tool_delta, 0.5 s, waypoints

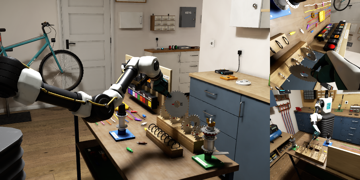R 161 364 1293, 74 66 11, -34 23 91, 0, tips 15 43 124, 16 53 125, 6 45 63, -10 43 56, -22 42 51. Base. Camera 581, 0 25 97, 100 -1 0

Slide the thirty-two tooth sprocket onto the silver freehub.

R537540442536495473500t505532483i507468482m500500500r500500500l501499500 B500500500
